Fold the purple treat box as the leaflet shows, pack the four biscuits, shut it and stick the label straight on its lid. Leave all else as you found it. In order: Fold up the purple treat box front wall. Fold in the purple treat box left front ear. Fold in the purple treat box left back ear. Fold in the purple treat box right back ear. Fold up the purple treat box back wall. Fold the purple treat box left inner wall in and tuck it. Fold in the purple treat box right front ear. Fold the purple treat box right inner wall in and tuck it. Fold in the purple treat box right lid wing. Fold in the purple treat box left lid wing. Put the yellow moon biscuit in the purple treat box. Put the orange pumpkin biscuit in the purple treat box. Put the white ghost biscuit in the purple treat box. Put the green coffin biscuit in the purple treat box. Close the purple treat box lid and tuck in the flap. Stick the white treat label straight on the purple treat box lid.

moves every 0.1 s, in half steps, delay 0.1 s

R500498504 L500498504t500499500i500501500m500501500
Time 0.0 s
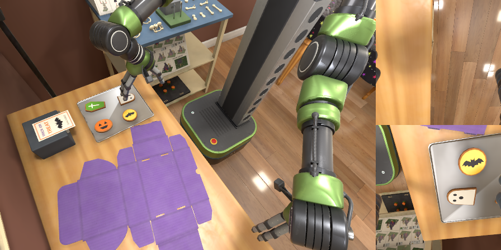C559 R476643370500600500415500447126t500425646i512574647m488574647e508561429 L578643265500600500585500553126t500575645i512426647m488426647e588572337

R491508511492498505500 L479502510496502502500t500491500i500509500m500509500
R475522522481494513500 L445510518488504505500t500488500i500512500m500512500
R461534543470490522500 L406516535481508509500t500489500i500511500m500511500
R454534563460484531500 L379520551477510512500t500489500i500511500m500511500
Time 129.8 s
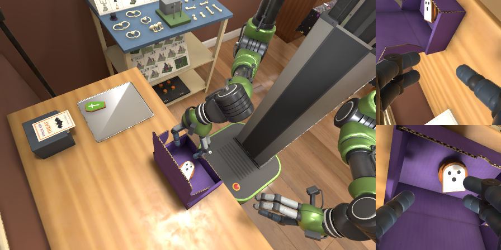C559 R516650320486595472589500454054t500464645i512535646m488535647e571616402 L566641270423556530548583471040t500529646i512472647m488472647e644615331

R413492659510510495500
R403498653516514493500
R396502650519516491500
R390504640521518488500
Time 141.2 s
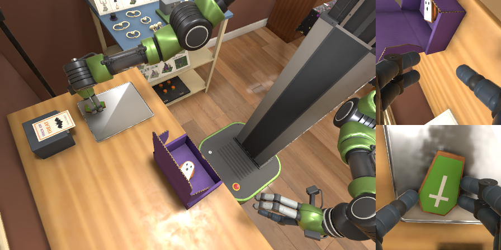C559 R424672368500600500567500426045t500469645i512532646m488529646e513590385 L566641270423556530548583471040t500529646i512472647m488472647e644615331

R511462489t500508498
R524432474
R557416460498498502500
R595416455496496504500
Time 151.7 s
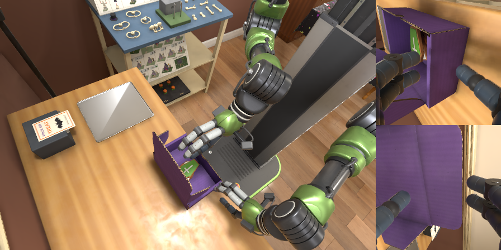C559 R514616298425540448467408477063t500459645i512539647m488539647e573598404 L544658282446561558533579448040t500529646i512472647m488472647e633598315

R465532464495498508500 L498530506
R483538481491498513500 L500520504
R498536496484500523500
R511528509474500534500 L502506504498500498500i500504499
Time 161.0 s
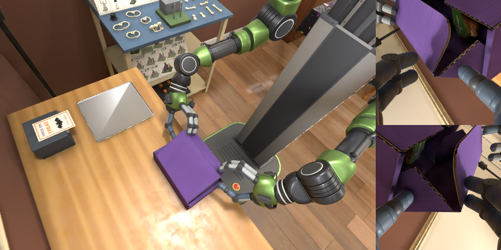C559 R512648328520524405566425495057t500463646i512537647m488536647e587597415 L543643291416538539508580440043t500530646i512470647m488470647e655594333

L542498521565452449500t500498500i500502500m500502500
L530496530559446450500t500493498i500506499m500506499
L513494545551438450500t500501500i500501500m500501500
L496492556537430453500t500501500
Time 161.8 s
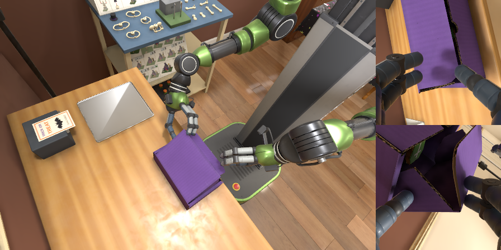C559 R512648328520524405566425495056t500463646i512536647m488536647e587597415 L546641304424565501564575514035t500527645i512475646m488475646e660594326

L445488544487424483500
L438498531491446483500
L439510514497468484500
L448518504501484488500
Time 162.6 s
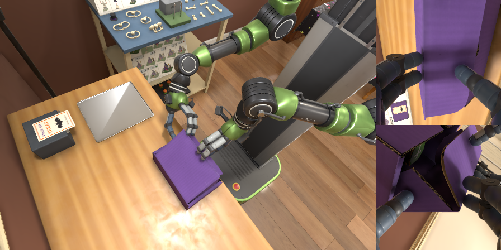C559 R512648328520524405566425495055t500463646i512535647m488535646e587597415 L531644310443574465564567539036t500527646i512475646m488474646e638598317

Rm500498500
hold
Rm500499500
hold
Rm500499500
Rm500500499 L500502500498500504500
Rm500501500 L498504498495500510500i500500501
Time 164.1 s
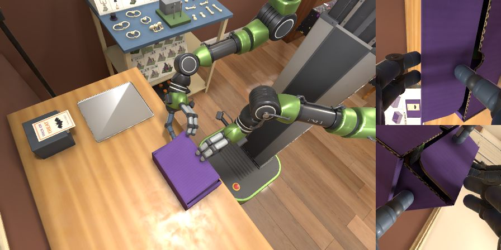C559 R512648328520524405566425495056t500463645i512536647m488536646e587597415 L530649310427551455544586527037t500527645i512473647m488474646e648597315

R488472525 L508506505516500475500m500501501
R477466546 L506500504523500462500t500499500
R463462567500502498500 L508498505529500454500i500503499
R450466580502506496500 L509504507531500452500m500502500
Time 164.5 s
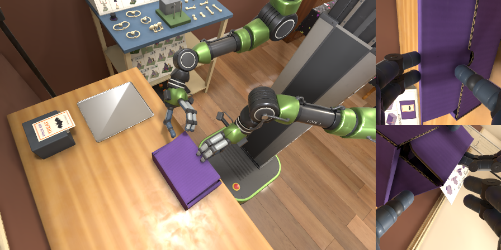C559 R510645331520524405566425495056t500463646i512536647m488536646e588596415 L532650310432560458551580532037t500527646i512473647m488473647e646597316

R433472573503520490500 L509514507525500460500
R420482556505534482500 L508526505518500471500t500501500i500504499m500503499
R408490537506548473500 L510536505511500481500
R401494523508558467500 L508540505507500489500m500502499
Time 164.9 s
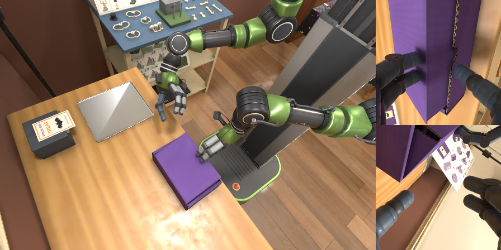C559 R500640343513525404561422488056t500463646i512536647m488536646e587597412 L533653312449580469568560542035t500527646i512474646m488474647e636598317

R399494517509564463500 L508538505504500494500
R399494513509568463500 L508532503
R399494513509570461500 L506522504502500498500i500502500
R399496513511572461500
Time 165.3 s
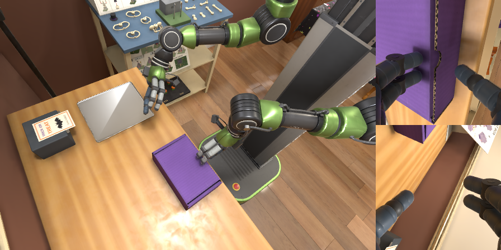C559 R482639347485529406537413467056t500463646i512536647m488536646e581597410 L534659312453583471571555544036t500527646i512475646m488474647e634598317

R397494513511572461500 L502496500
R395494512511572461500 L502482500i500501500
R395494512509570461500 L504462496m500501500
R395492512509570461500 L507444491i500499500m500499500
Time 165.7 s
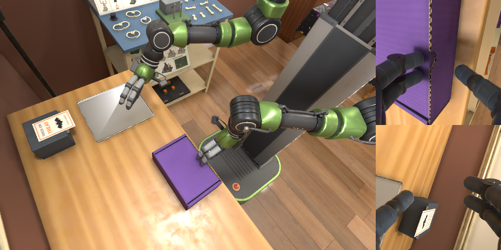C559 R464639349457541420500411454056t500463646i512536647m488536646e572598408 L535660313454584472571554544035t500527646i512476646m488475646e634598317

R397492511509566463500 L511434479500508502500i500498500
R399492511510564465500 L510434467500520502500
R414494508508554471500 L497448460500542504500
R434494507506542477500 L479464457501562508500
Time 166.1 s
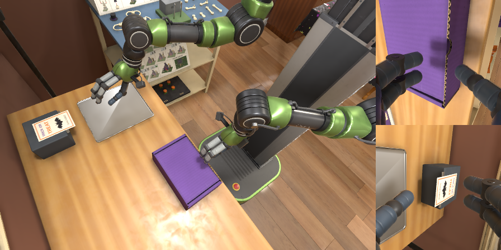C559 R446639352440556443463417457056t500463646i512536647m488536646e555596403 L536650310452584474573555541036t500527646i512474646m488474646e636598317

R460496505505524486500 L467480458501578510500
L461486459501586510500
L459488461501590510500
R502496500500502500500 L457488461501594512500
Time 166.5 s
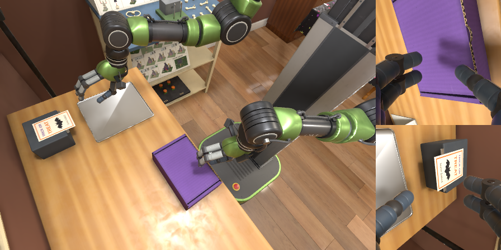C559 R437639353437564456447423463056t500463646i512536647m488536646e544592399 L531646303442581496581558511036t500527646i512474646m488474646e634598317

R502498500 L455488461501594512500
R502498500 L455490459501594512500
L455490459499590510500
L455490461499588510500
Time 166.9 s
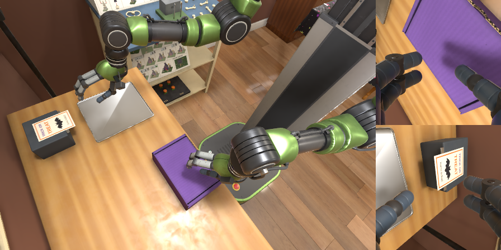C559 R437638353437564457447424463056t500463646i512536647m488536646e544592399 L523644298444577529571563470036t500527646i512474646m488474646e624597314

L462490469499572508500
L472492476500556506500
L485494487500532504500
L494496494500516502500
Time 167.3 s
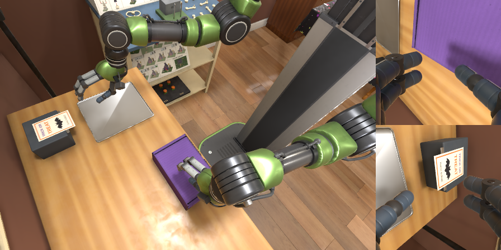C559 R436639353437564457447424463056t500463646i512536647m488536646e544592399 L516642292458575551548566443036t500527646i512474646m488474646e611594307

hold
hold
hold
R494516500495500508500t500503500i500497500m500498500 L502498500
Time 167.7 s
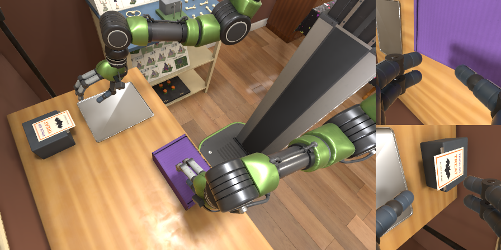C559 R437638353437564457447423463056t500463646i512536647m488536646e544592399 L515642292461574555543567440036t500527646i512474646m488474646e609593306

R484536499487500517500t500511500i500489500m500489500
R470566496478500532500t500512500i500488500m500488500
R459584493469500542500t500511499i500488500m500488500
R451588485466500551500i500495500m500495500
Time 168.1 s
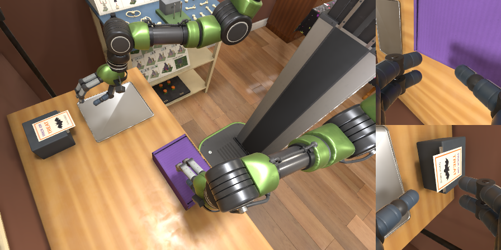C559 R434643352432557453453418468040t500471646i512528647m488528647e546593400 L515642292461574554543567440036t500527646i512474646m488474646e609593306

R448576478466500551500t500501500i500499500m500499500
R450552474471502544500t500507498i500496499m500496499
R454532473478502534500t500501500i500498500m500498500
R460516477485502521500t500506498i500494499m500495499
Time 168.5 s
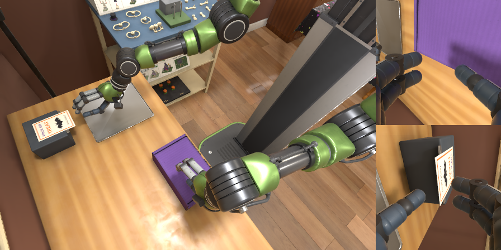C559 R425656348421526444478404485028t500477645i512523647m488523646e542592399 L515642292461574554544567440036t500527646i512474646m488474646e609593306

R466506478493502513500t500498501i500500501m500500501
R475502484496502506500i500501500
R483500487
R489498493
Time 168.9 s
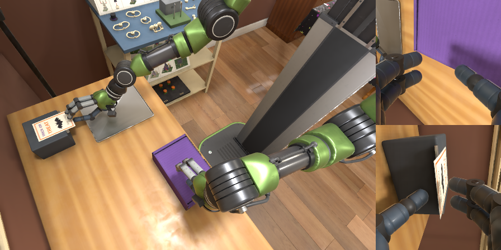C559 R418658345418515444488401491024t500479645i512520647m488521647e532587396 L515642292461574554544567440036t500527646i512474646m488474646e609593306

hold
hold
hold
hold
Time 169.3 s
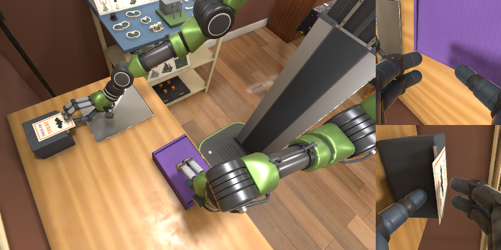C559 R416658344418514444488401492026t500478645i512521646m488521647e530585395 L515642292461574554544567440036t500527646i512474646m488474646e609593306

hold
hold
R504496498
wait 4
Rt500505500i500495500m500494500
hold
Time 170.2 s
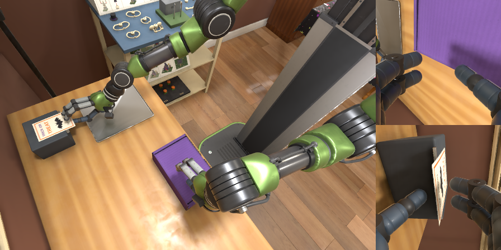C559 R417658343418514444488401492026t500478645i512521646m488521647e530586395 L515642292461574554544567440036t500527646i512474646m488474646e609593306

Rt500505500m500494499
Rt500505500i500495500m500494499
Rt500505500i500495500m500494500
Rt500505500
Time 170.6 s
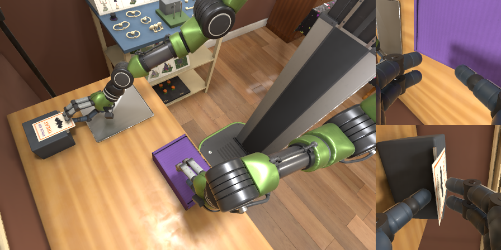C559 R417658343418514444488401492014t500484645i512516646m488515646e530586395 L515642292461574554544567440036t500527646i512474646m488474646e609593306

Rt500505500i500495500m500495500
Rt500505500i500495500m500495500
Rt500505500i500495500m500494500
Rt500505500i500495500
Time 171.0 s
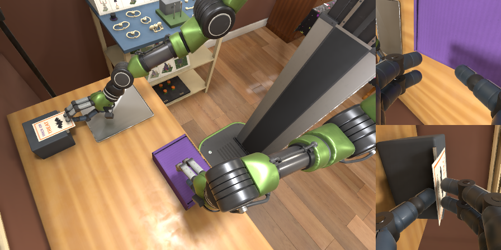C559 R417658343418514444488401492002t500490646i512510647m488509647e530586395 L515642292461574554544567440036t500527646i512474646m488474646e609593306

R502494500500498498500t500502500i500498500m500499500
R502488500502498496500t500504498i500497499m500496498
R500478498505500490500t500508496i500495497m500493496
R500468496511500483500t500510494i500492496m500491495
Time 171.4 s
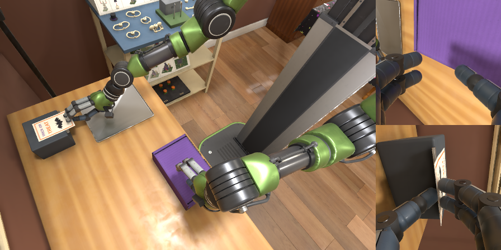C559 R417657343419515444487401492000t500492646i512508647m488507647e530586395 L515642292461574554544567440036t500527646i512474646m488474646e609593306

R498454496515500479500m500491496
R496442496517500479500t500510495m500491496
R502434500517500479500m500491497
R510428505515500481500
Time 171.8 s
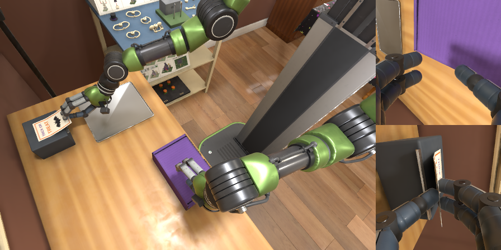C559 R416652343421528445477404485000t500493645i512507646m488506646e533587396 L515642292461574554544567440036t500527646i512474646m488474646e609593306

R527426518511500485500
R546430533507500489500
R572442551
R595456567500500500500
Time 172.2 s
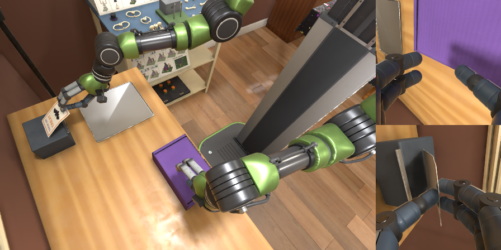C559 R419640345424539448468408478000t500493645i512507646m488505647e538590397 L515642292461574554544567440036t500527646i512474646m488474646e609593306

R615472572498500504500
R627482565496500506500
R635490534496500506500
R640498492494500506500
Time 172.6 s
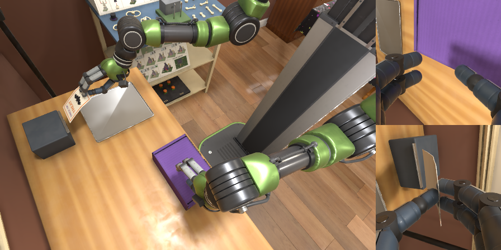C559 R436635356424539448468408477000t500493645i512507646m488505647e557596404 L515642292461574554544567440036t500527646i512474646m488474646e609593306

R643504452494500506500
R645506427494498506500
R646506417496498506500
R646508413496498506500
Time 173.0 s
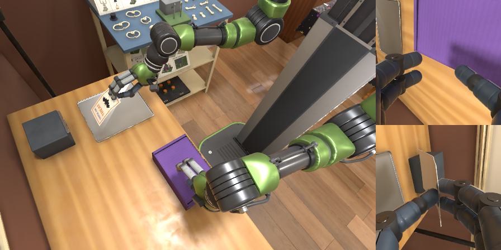C559 R460635351423536447471407480000t500493645i512507646m488505647e577598410 L515642292461574554544567440036t500527646i512474646m488474646e609593306

R646508413494498506500
R644508411494498506500
R644508413494498506500
R646508411
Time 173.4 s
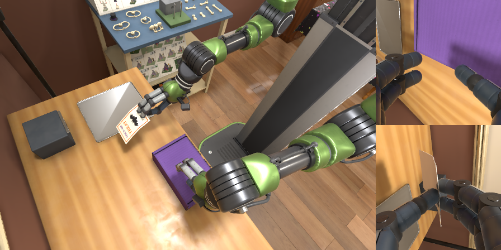C559 R484636337422532447474405482000t500493645i512507646m488505647e587596421 L515642292461574554544567440036t500527646i512474646m488474646e609593306

R644508411494496504500
R644508413496496504500
R629508423496496504500
R606506436496498504500
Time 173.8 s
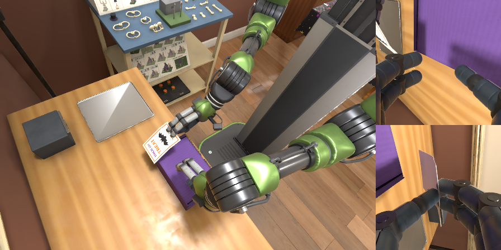C559 R507637322421528445477404484000t500493645i512507646m488505647e582595428 L515642292461574554544567440036t500527646i512474646m488474646e609593306

R571504457
R538502477
hold
hold
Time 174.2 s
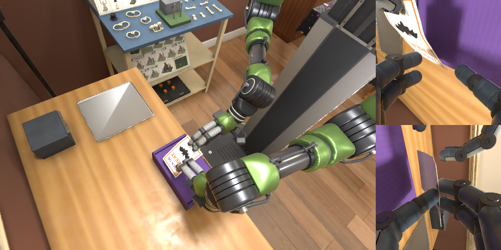C559 R522638313421526445479403485000t500493645i512507646m488505647e577596426 L515642292461574554544567440036t500527646i512474646m488474646e609593306

hold
Rt500509496i500492496
hold
R500500502
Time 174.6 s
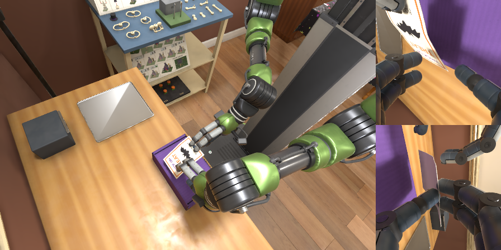C559 R522638313421526444479403485000t500493645i512507646m488505647e577596426 L515642292461574554544567440036t500527646i512474646m488474646e609593306

R500502502
hold
hold
hold
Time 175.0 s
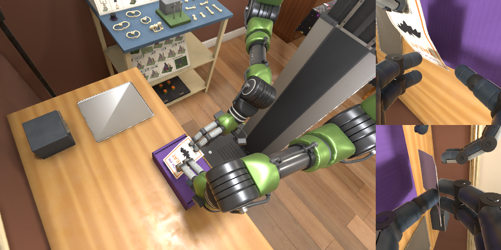C559 R522639313421526444479403485000t500493645i512506646m488506647e577596426 L515642292461574554544567440036t500527646i512474646m488474646e609593306

R502508500
R502518500
R502532500
R502540500502500498500
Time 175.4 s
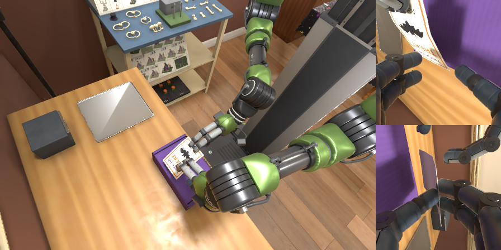C559 R522640313421526444479403485000t500493645i512506646m488506647e577596426 L515642292461574554544567440036t500527646i512474646m488474646e609593306

R504542502505500492500
R506538504511498485500 L500498502
R509534507515500479500 L498500506
R511530507518500475500 L497502514
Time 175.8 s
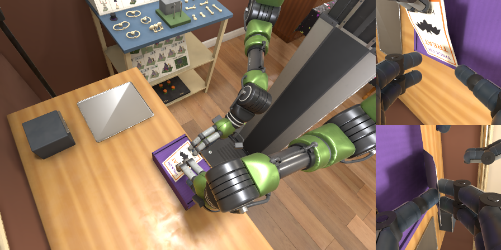C559 R522647313422530445475405482000t500493645i512506646m488506647e577596424 L515642292461574554544567440036t500527646i512474646m488474646e609593306

R508526505522500470500 L492506529502500502500
R504520504524500468500 L489510545
R500514500526500464500 L484514559504500504500
R500512498524500466500 L483518565
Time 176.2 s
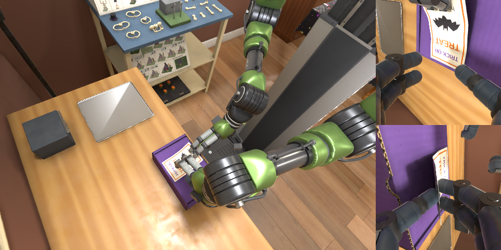C559 R523652314429548449461412472000t500493645i512506646m488506647e577597420 L514643295461574555543568440036t500527646i512474646m488474646e609593307

R500508498520500471500 L484522559
R502506500516500477500 L487524549502500502500
L494530532
L497532520
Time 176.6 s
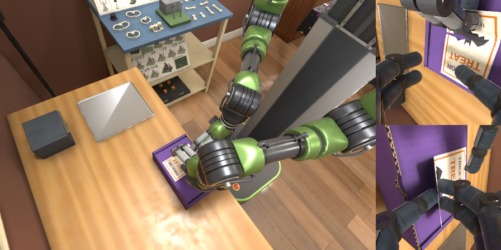C559 R523654314439566456447424462000t500493645i512506646m488506647e575598413 L511647305460573556542569441036t500527646i512474646m488474646e609593309

L501534512
L501530510
L502522506
L502512504
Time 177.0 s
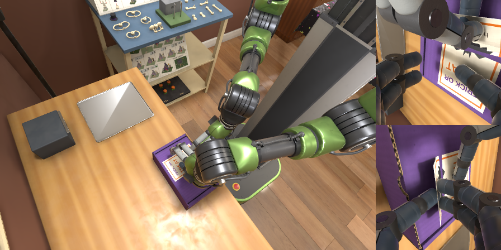C559 R524654314440568458445427460000t500493645i512506645m488506647e575598412 L511652308460572556542569442036t500527645i512474646m488474646e609593310

L502508504
hold
Lt500505501
Lt500506502
Lt500507502
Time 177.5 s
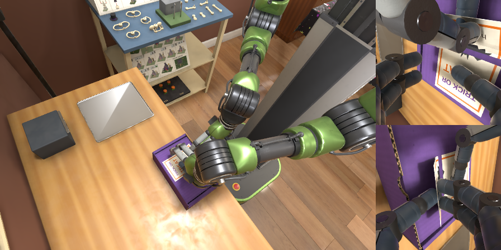C559 R524654314440568458445427460000t500493645i512506645m488506647e575598412 L511653308460572556542569441032t500523644i512474646m488474646e609593310

Ri500493498m500491496 Lt500508502
Rt500505498i500497499m500495498 Lt500508502
R500498502t500501500i500500499m500499500 Lt500509502
R500496502t500498500i500502500m500502500 Lt500510502
Rt500497500i500503500m500503500 Lt500510503
R500494502t500496500i500504500m500504500 Lt500511503
R500494502t500493500i500506500m500508500
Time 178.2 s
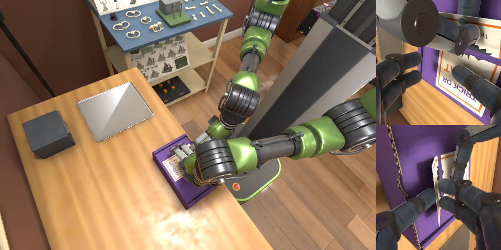C559 R524654314440568458445427460001t500490645i512508646m488508647e575598412 L510653308459572556542569441033t500524645i512474646m488474646e609593310

R502494502t500493500 Lt500512502
R504496504t500494500i500504501
Rt500497499 Lt500513502
R506498506
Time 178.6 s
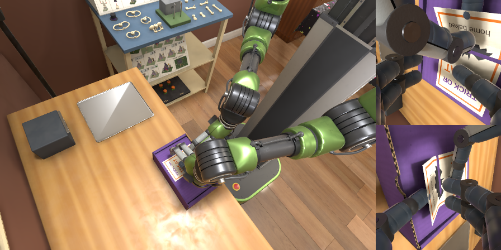C559 R523654314440568457445427460015t500482646i512514646m488515647e575598412 L510653308460572556542569441033t500525645i512474646m488474646e609593310

R509498507 Lt500514502
R511498507t500501499i500501500
R511496507
R511496507t500502500 Lt500514503
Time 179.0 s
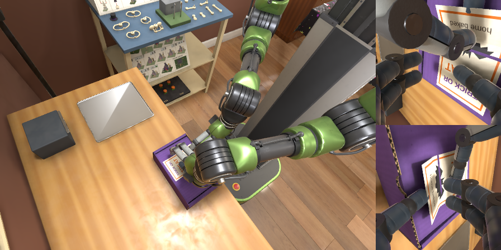C559 R524654314440568457445427461017t500481645i512514646m488515647e575598413 L511653308460572556542569441034t500526645i512474646m488474646e609593310

R511496507 Lt500514503
R511498509t500503500
R511498509
R511498509t500502499 Lt500515502
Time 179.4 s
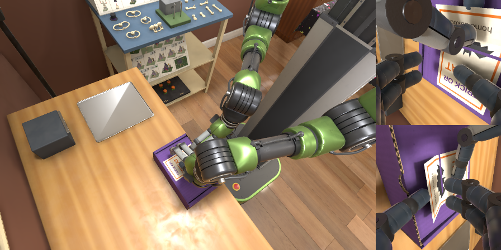C559 R525654315440568457445427461015t500483646i512515646m488515647e575598413 L511653308460572556542569441034t500526645i512474646m488474646e609593310

R513498509
R513498509 Lt500515502
R513498509t500502499
R513496511
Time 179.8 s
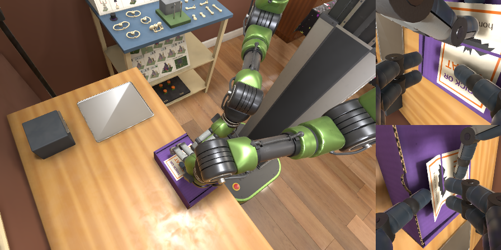C559 R526654316440568457445427461015t500483646i512515646m488515647e576597414 L511652308460572556542569441035t500527645i512474646m488474646e609593310

R513496511
R511498509t500500499 Lt500515502
R508500505t500499500
hold
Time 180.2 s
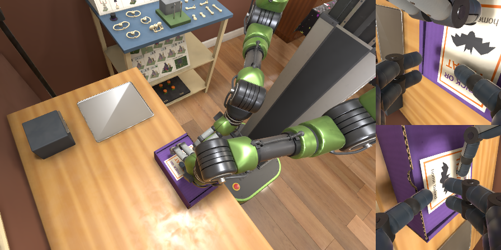C559 R528653317440568458445427460013t500485645i512515646m488515647e576597416 L511652308459572556542569441035t500527645i512474646m488474646e608593310

hold
hold
hold
R505494508 L502502504500500498500
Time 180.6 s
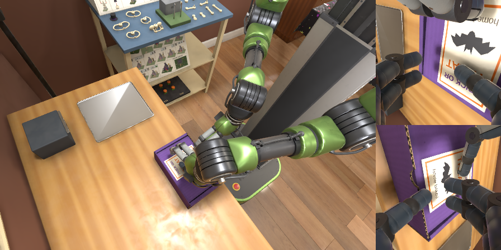C559 R529653317440568458445427460014t500484645i512515646m488515647e576597417 L511652308459572556542569441035t500527645i512474646m488474646e609593310

R507488518 L502492504498500498500t500516502
R509474535500494500500 L492482499494500494500
R504462554498486502500 L483478491489500491500t500513502
R487452575496472502500 L475488484487500491500
